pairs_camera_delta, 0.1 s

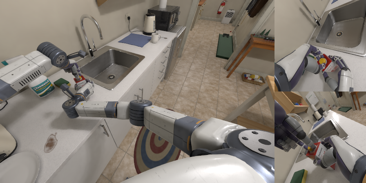R -347 -54 676, -63 -37 69, 76 -48 44, 48, tips 15 12 124, 22 74 126, 4 75 125, -12 75 122, -27 71 109. L -352 -89 636, 1 68 73, 33 69 -64, 18, tips 18 -30 124, 25 -63 126, 6 -63 124, -10 -43 55, -22 -42 51. Base. Camera 1457, 0 -68 -73

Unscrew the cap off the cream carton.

R: position x=+1 y=+2 z=+4 rotation rx=-0.3 ry=+0.2 rz=+0.0 grip=-15 thumb thumb_x=+0 thumb_y=+38 thumb_z=-10 index index_x=-1 index_y=-22 index_z=-5 middle middle_x=+0 middle_y=-11 middle_z=-3 ring ring_x=+0 ring_y=-6 ring_z=-1 little little_x=+0 little_y=-2 little_z=+0 | L: position x=+0 y=-1 z=+2 rotation rx=+0.0 ry=-18.0 rz=-18.7 grip=-14 thumb thumb_x=+0 thumb_y=-18 thumb_z=-6 index index_x=-3 index_y=+13 index_z=-5 middle middle_x=+0 middle_y=+9 middle_z=-4 ring ring_x=+0 ring_y=+1 ring_z=+0 little little_x=+1 little_y=+1 little_z=+0 | base forward=+0 left=+0 turn_left=+0.0
